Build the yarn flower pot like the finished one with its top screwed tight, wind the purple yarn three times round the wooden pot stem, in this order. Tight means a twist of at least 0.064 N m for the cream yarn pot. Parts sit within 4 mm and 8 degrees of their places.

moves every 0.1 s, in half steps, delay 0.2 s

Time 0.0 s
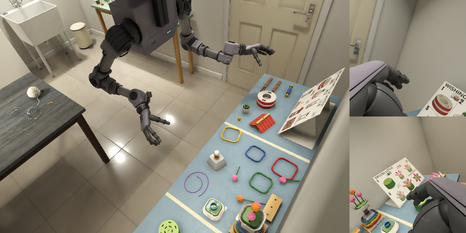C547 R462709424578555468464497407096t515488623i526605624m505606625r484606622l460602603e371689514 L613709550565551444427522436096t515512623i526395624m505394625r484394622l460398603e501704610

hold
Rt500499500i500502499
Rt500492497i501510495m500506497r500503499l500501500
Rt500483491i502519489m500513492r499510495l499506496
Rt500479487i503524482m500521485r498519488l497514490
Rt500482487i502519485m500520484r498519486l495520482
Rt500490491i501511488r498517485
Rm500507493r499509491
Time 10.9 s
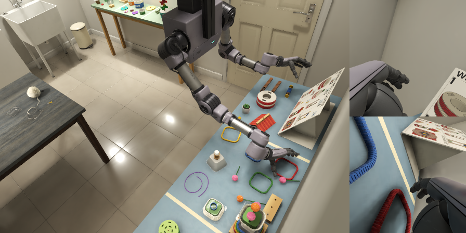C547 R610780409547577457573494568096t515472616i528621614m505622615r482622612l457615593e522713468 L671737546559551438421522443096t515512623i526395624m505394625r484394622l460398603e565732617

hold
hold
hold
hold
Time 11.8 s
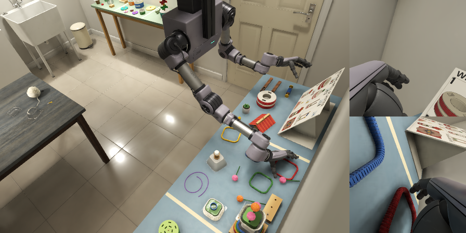C547 R610782408547577457573494568096t515477618i527617618m505617620r483616616l459608599e523712467 L671737546559551438421522443096t515512623i526395624m505394625r484394622l460398603e565732617

Rt500508504i499489506m500489504r501489504l501495503
Rt500490495i500498501m500494501r500495502
Rm500495500r500496500
Rt501512504i500495502m500501500r500497500l500499500
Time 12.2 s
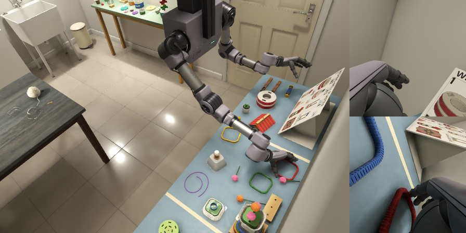C547 R610781408548576457573493568096t514480620i526610622m505604625r484604622l461599605e523712467 L671737546559551438421522443096t515512623i526395624m505394625r484394622l460398603e565732617

Rt501519507i500494502m500500501
Rt500521508i499493503
Rt501516505m500499500
Rt502514505
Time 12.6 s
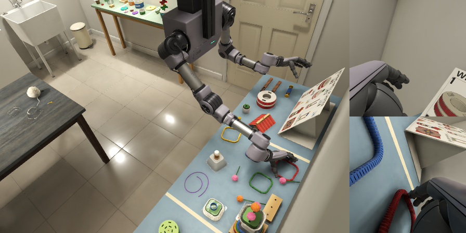C547 R610781408548576457573493568096t514482621i526609623m505603626r484601622l461598605e523712466 L671737546559551438421522443096t515512623i526395624m505394625r484394622l460398603e565732617

Rt504513504m500499500
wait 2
Rt504512504i499489504
R500502503
R500498507t504511504i498488504
R500492513
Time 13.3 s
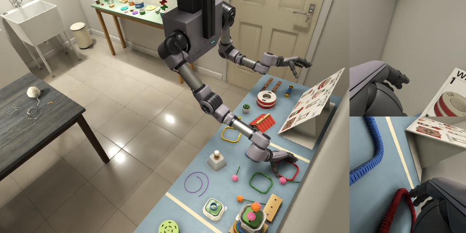C547 R610781408547576456573494568096t514483621i526611622m505604626r484601622l461598605e523712467 L671737546559551438421522443096t515512623i526395624m505394625r484394622l460398603e565732617

R501478518
R505462521t501511504
R503452517
R502448514
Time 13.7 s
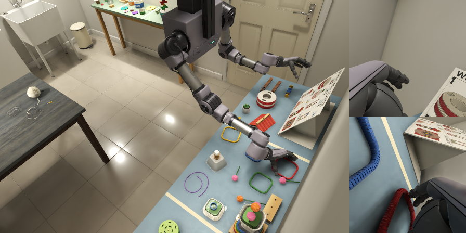C547 R610778411547577457573494568096t516482621i526609623m505603626r484601622l461598605e521716472 L671737546559551438421522443096t515512623i526395624m505394625r484394622l460398603e565732617

R501458508
R501474506
R500488503t499511504i499489504
hold
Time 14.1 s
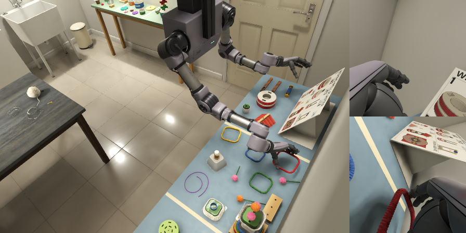C547 R611769414547577457573494568096t516482621i526609623m505603626r484601622l461598605e520719476 L671737546559551438421522443096t515512623i526395624m505394625r484394622l460398603e565732617

hold
hold
R486496499
R465492497501502498500
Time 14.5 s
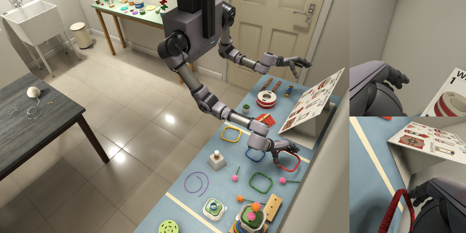C547 R611768414547577457573494568096t514482621i526609623m505603626r484601622l461598605e520719476 L671737546559551438421522443096t515512623i526395624m505394625r484394622l460398603e565732617

R435484497500506497500
R410476498501508496500
R394470502501510496500
R389468502499510494500
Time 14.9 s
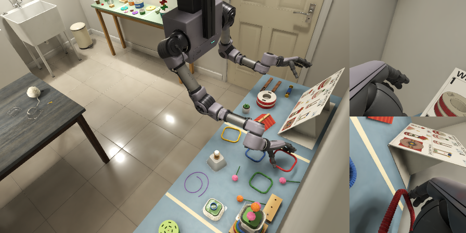C547 R602765413547576455574493566096t514482621i526609623m505603626r484601622l461598605e509726480 L671737546559551437421522443096t515512623i526395624m505394625r484394622l460398603e565732617

R385464504498510496500t502512504 L500500500
R385464507500510497500
R390464511500510497500
R392464512498510499500
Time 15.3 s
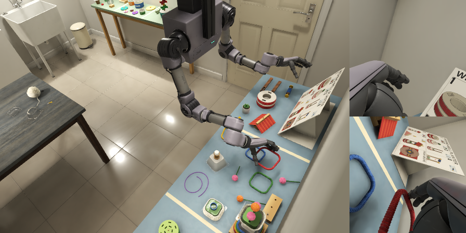C547 R579758415546574452579491561096t514482621i526609623m505603626r484601622l461598605e486734484 L671737546559551437421522443096t515512623i526395624m505394625r484394622l460398603e565732617

R388466517497510500500
R390470518499510502500
R387478521499510502500
R388486524500510503500
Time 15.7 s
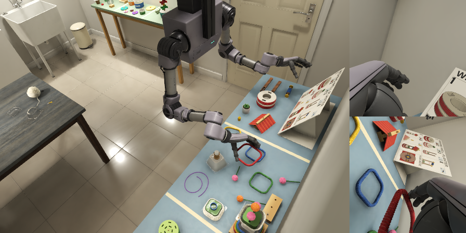C547 R556751418543573447583491555096t515482621i526609623m505603626r484601622l461598605e458732484 L671737546559551437421522443096t515512623i526395624m505394625r484394622l460398603e565732617

R389500525501510506500
R401510523501508506500
R429514519
R455510514500502503500
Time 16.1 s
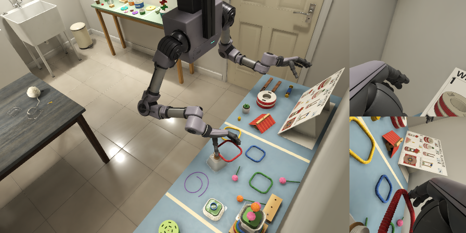C547 R533749423537575445587493549096t515482621i526608623m505603626r484601622l461598605e425715481 L671737546559551437421522443096t515512623i526395624m505394625r484394622l460398603e565732617

R478506506
hold
hold
hold
